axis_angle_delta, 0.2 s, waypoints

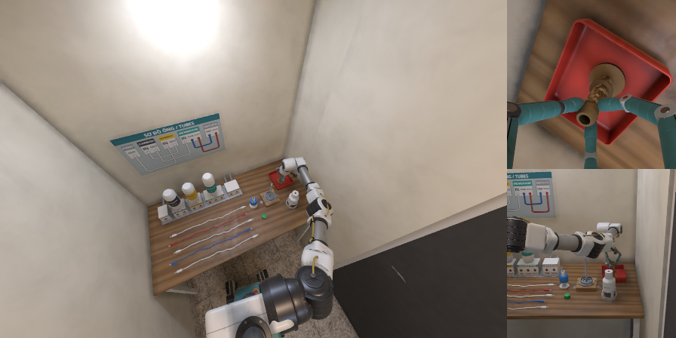R 761 -454 99, 36 -11 -93, -16 97 -17, 17, tips 0 -17 198, 12 7 198, -13 6 199. Base. Camera 49 -30 1211, 59 -15 -79, -26 -97 0

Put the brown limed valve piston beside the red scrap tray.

position: 0.0 0.0 -0.1; rotation: -0.25 0.88 -0.40 0.1; gripper: 0.3; thumb: 0.0 0.4 -0.1; index: -0.4 -0.4 -0.1; middle: 0.6 -0.3 -0.2
